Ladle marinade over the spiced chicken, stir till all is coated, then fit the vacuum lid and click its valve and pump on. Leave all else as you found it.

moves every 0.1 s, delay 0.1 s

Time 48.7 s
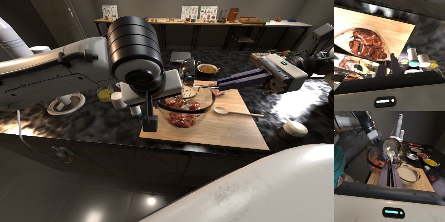C548 R540552325406533507507500600012e628564258 L492572323505584554403517482014e416530274 E478547

hold
hold
hold
hold
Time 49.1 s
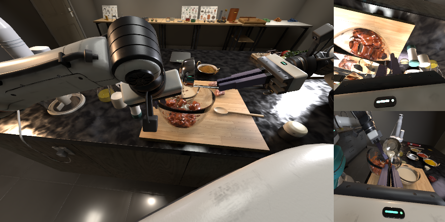C548 R540553325406533507507500600012e628564258 L492572323505584554403517482014e416530274 E478547

hold
hold
hold
hold
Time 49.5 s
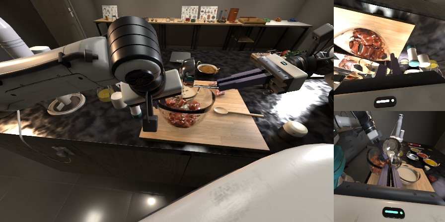C548 R540552325406533507507500600012e628564258 L492572323505584554403517482014e416530274 E478547

hold
hold
hold
hold
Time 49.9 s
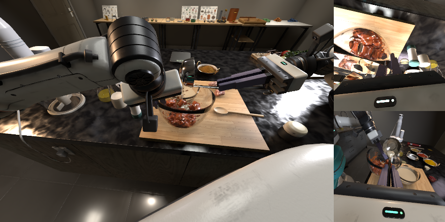C548 R540552325406533507507500600012e628564258 L492572323505584554403517482014e416530274 E478547

hold
hold
hold
hold
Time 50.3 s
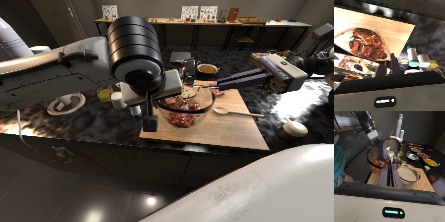C548 R540552325406533507507500600012e628564258 L492572323505584554403517482014e416530274 E478547

hold
hold
hold
hold
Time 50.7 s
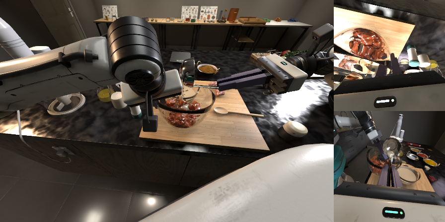C548 R540552325406533507507500600012e628564258 L492572323505584554403517482014e416530274 E478547

hold
hold
hold
hold
